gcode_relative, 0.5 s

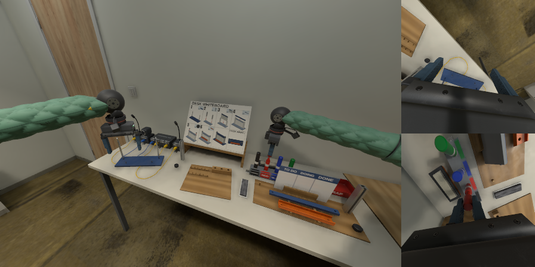R 662 -540 167, 0 0 -100, -70 72 0, 20. L 716 186 262, 0 0 -100, 0 100 0, 110. Base. Camera 151 -24 580, 88 -21 -44, -23 -97 0

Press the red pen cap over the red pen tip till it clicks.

T1 G91 G1 X-0.5 Y0.2 Z-13.2 A-0.4 B0.3 C0.0 S0.0
